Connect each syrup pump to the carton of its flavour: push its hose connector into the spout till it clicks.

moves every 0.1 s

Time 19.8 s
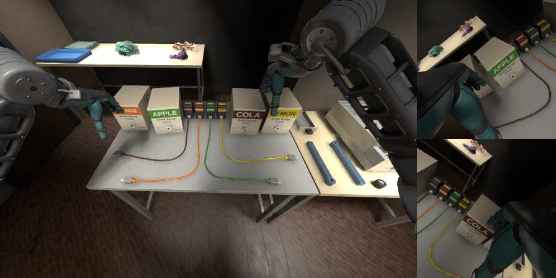C550 R544562338500600500502500600096t515488623i521606624m504606625r487607622e602564264 L422577331500600501497501400096t515512623i521394624m504394625r487393622e375584250

hold
R500498500 L500498500
R500493500e500493500 L500493500e500493500
R500486500e500485500 L500486500e500485500
R500478500e500479500 L500478500e500479500
R500474500e499475501 L500474500e501476502
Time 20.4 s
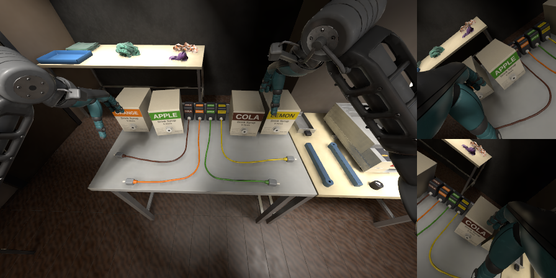C550 R544562338500600500502500600096t515488623i521606624m504606625r487607622e602564264 L422577331500600501497501400096t515512623i521394624m504394625r487393622e375583250

R500471500e498474501 L500471500e501475502
R500476500e499476500 L500476501e501476501
R500479500e500479500 L500479500e500479500
R500480500e500479500 L500479500e500479500
R500479500e500479500 L500479500e500479500
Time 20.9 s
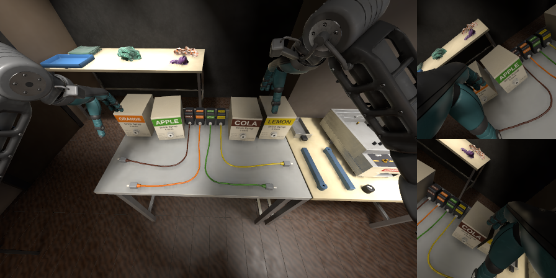C550 R544560338500600500502500600096t515488623i521606624m504606625r487607622e601563264 L422575331500600501497501400096t515512623i521394624m504394625r487393622e375583251

R500479500e500479500 L500480500e500479500
R500480500e500480500 L500480500e500480500
R500480500e500480500 L500480500e500480500
R500480500e500480500 L500480500e500480500
R500481500e500480500 L500481500e500480499
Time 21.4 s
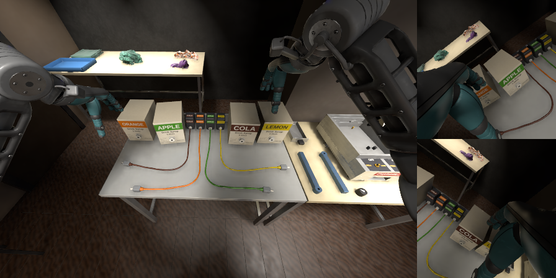C550 R544560338500600500502500600096t515488623i521606624m504606625r487607622e601563264 L422576331500600501497501400096t515512623i521394624m504394625r487393622e375583251

R500481500e501480500 L500480500e499479499
R500483500e502481499 L500483500e499480498
R500488500e502486499 L500489500e498485498
hold
hold
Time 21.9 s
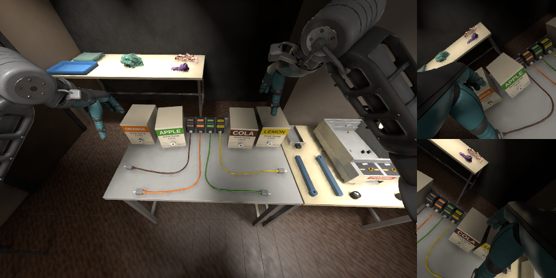C550 R544562338500600500502500600096t515488623i521606624m504606625r487607622e602564264 L422577331500600501497501400096t515512623i521394624m504394625r487393622e375583250

hold
hold
L500499500
hold
R499500500
R498502500500500502500
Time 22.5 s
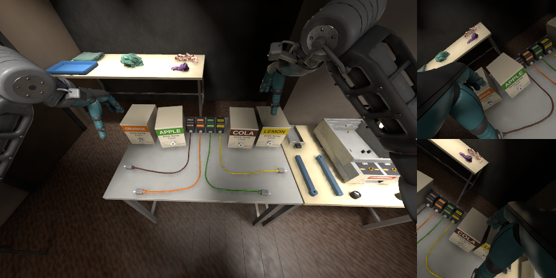C550 R544562338500600500502500600096t515488623i521606624m504606625r487607622e602563264 L422577331500600501497501400096t515512623i521394624m504394625r487393622e375583250

R495504500500500506500
R492507500500501510500e505504498
R488509500499502513500e509504495
R485510499498502517500e509505495
R482511498497503521500e512509493
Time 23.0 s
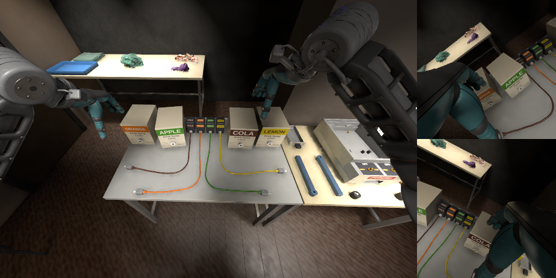C550 R538566337479598499504502600096t515488623i521606624m504606625r487607622e605566262 L422577331500600501497501400096t515512623i521394624m504394625r487393622e375583250

R479512496496504524500e513511492
R477510494494505528500e514511491
R475510492491506532500e515515490
R475506489488507536500e517514487 Le501502501
R476502487484509538500e518514485
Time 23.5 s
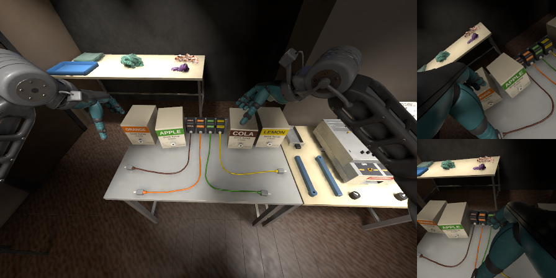C550 R524570333432573491509520598096t515488623i521606624m504606625r487607622e612572257 L422578331500600501497501400096t515512623i521394624m504394625r487393622e374583250

R480499486480511541500e519515483
R483493486476513544500e519512482
R489492488472514546500e520515479
R496488490468515547500e520515477
R504486494464515549500e520513475
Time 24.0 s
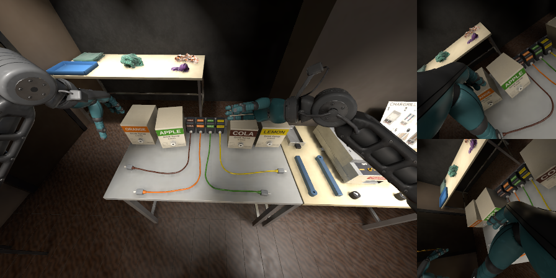C550 R516563327400499495496565576096t515488623i521606624m504606625r487607622e621580248 L422578331500600501497501400096t515512623i521394624m504394625r487393622e375584250

R513488499460516550500e520510474
R523491505457517551500e519509473
R533496510454518551500e518509472
R541504513453518552500e517506471
R548516515453519552500e516505470
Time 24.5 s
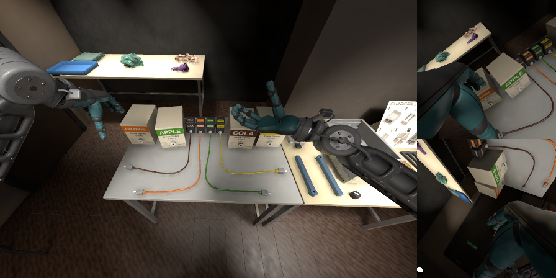C550 R532558333440438551441577524096t515488623i521606624m504606625r487607622e630583234 L422577331500600501497501400096t515512623i521394624m504394625r487393622e375584250

R553526515453521552500
R557537513453522552500
R559548508455523552500e512501471
R561556501458526550500e511498471
R559562492461528548500e510494472
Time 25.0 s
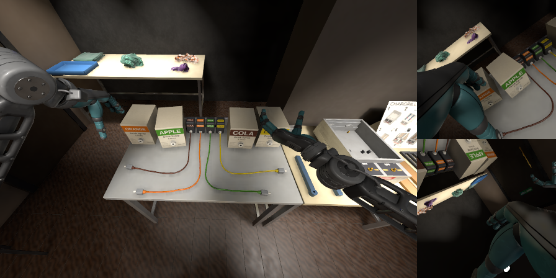C550 R564582339516481597403515519096t515488623i521606624m504606625r487607622e637584220 L422578331500600501497501400096t515512623i521394624m504394625r487393622e375584250

R556566483463530546500
R552568475466531543500
R548567467469532539500
R544563460472533534500
R539558454475533529500
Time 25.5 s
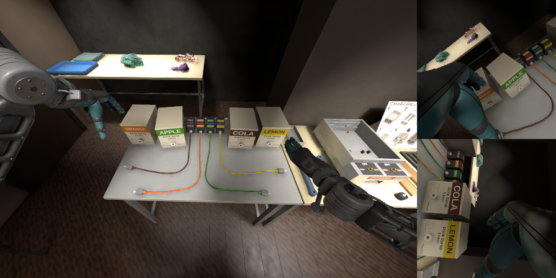C550 R591618322551555566433478571096t515488623i521606624m504606625r487607622e640580207 L422578331500600501497501400096t515512623i521394624m504394625r487393622e375584250

R534552451478533525500
R528546451481531521500
R523538452483529517500
R519531455485526513500
R516525460487523510500
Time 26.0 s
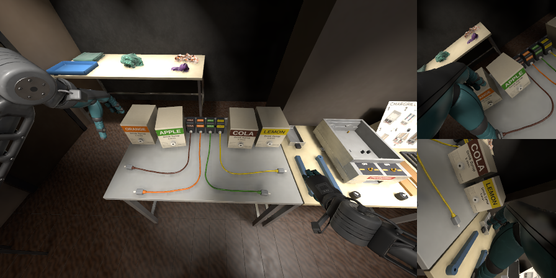C550 R603640297550585518482490598096t515488623i521606624m504606625r487607622e641575199 L422578331500600501497501400096t515512623i521394624m504394625r487393622e375584250

R513519465490520507500
R509514471492516505500
R506510478494512503500
R504506487496507502500
R502503494
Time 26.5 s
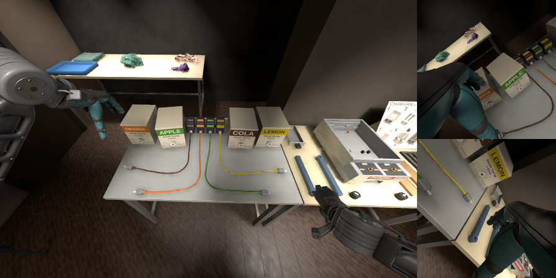C550 R607646284546589498504500600096t515488623i521606624m504606625r487607622e642573196 L422578331500600501497501400096t515512623i521394624m504394625r487393622e375584250

hold
R500500500500500500500
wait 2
B501500500
B508500501
B520500503
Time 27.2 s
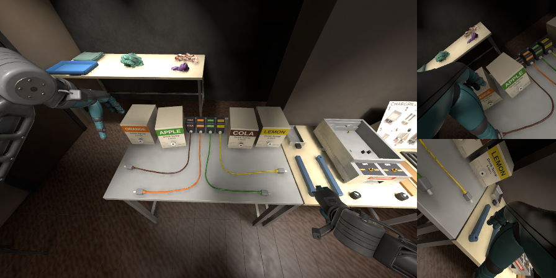C550 R607646284545589498505500600096t515488623i521606624m504606625r487607622e642572195 L422578331500600501497501400096t515512623i521394624m504394625r487393622e375584250

B535500505
B548499507
B558499508
B565499509
B567498510
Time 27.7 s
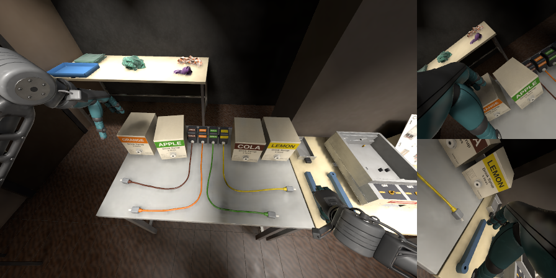C550 R607646284545589498505500600096t515488623i521606624m504606625r487607622e641572192 L422578331500600501497501400096t515512623i521394624m504394625r487393622e375584247

B566497510
B562498509
B554498508
B544497507
B531498505
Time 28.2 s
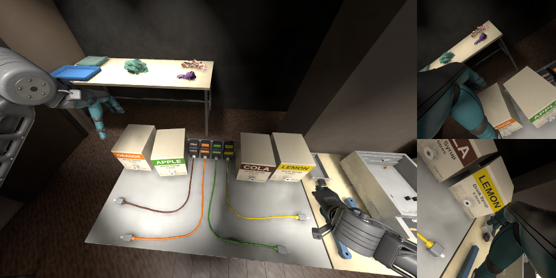C550 R607646284546589498505500600096t515488623i521606624m504606625r487607622e641573193 L422578332500600501497501400096t515512623i521394624m504394625r487393622e375584248

B517499502
hold
hold
hold
hold
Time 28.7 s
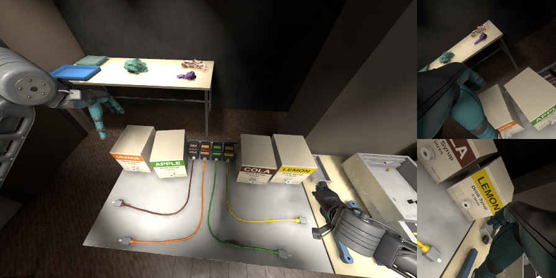C550 R607646284545589498505500600096t515488623i521606624m504606625r487607622e642573196 L422578331500600501497501400096t515512623i521394624m504394625r487393622e375584250

hold
hold
hold
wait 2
Rr500498500
Ri501500500m501500500r500475500
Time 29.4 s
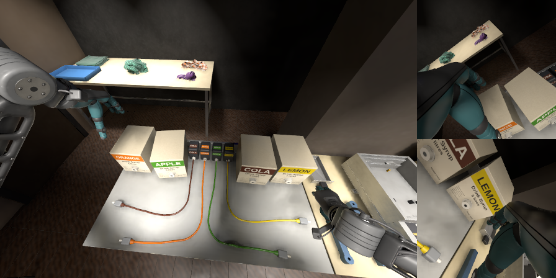C550 R607646284545589498505500600096t515488623i521606624m504606625r487606622e642573196 L422578331500600501497501400096t515512623i521394624m504394625r487393622e375584250

Ri502500500m502500500r501445484
Ri502500500r502442458
Rr502464447
Rr501491466
Rr501499486
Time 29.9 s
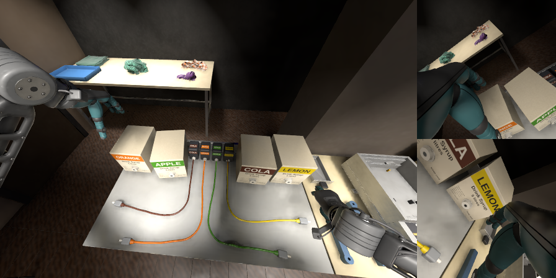C550 R607646284545589498505500600096t515488623i523606624m506606625r489541570e642573196 L422578331500600501497501400096t515512623i521394624m504394625r487393622e375584250

Rr501500496
hold
Lr500503501
Li501500500m501500500r500525500
Li502500500m502500500r501555484
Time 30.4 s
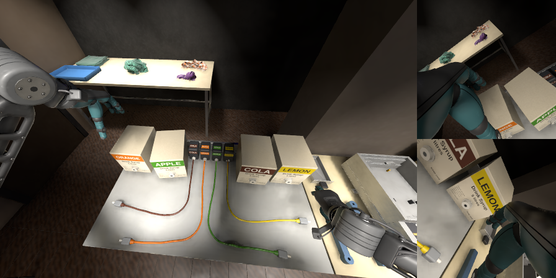C550 R607646284545589498505500600096t515488623i523606624m506606625r490541567e642573196 L422578331500600501497501400096t515512623i521394624m504394625r488402623e375584250

Li502500500r502558458
Lr502536447
Lr501509466
Lr501501486
Lr501500495
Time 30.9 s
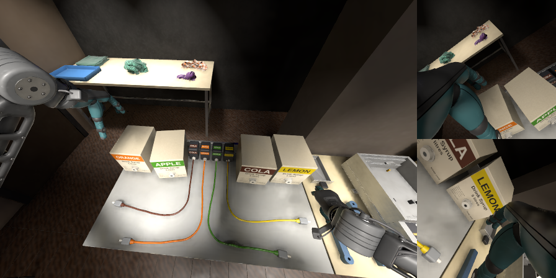C550 R607646284545589498505500600096t515488623i523606624m506606625r490541567e642573196 L422578331500600501497501400096t515512623i523394624m506394625r490459569e375584250

R500502500t500506501i500491501m500493500 Lr500501497
R500510499t500512501i500485501m500488500
R500520498t500513501i501487500m500488500
R499531497500501500500t500513500i501489500m500488500
R499538496t500513500i500488500m500488500
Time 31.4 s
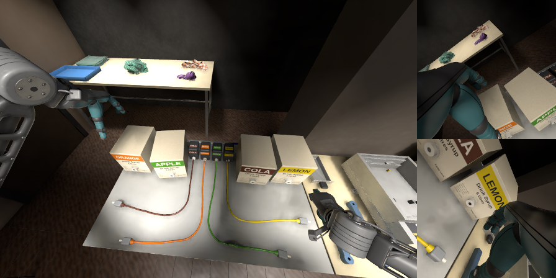C550 R607653284545589498505500600073t515502624i524589625m506592625r490541567e641575198 L422578331500600501497501400096t515512623i523394624m506394625r490460566e375584250

R499541496500501500500t500513500i500487500m500488500
R500539495t500512500i500494500m500488500
R500531497t500503500i500495500m500495500
R500522498500501500500t500502500m500495500
R500511499t500499500i500499500m500499500
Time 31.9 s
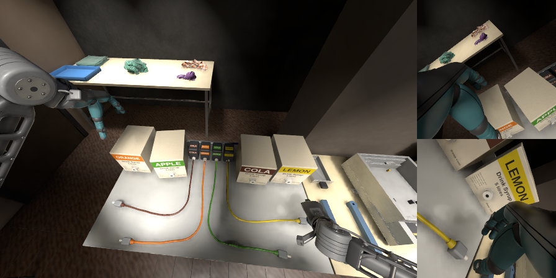C550 R607670282545589497507500600046t515516624i524576625m506577625r490541567e641583202 L422578331500600501497501400096t515512623i523394624m506394625r490460566e375584250

Rt500511499i499495500m500494499r500500498
Rt500503500i500499500m501499500r500500499
Rt501511498i500494499m500494499r500500499
Rt500497500i500502500m500501500r500500501
R499506500
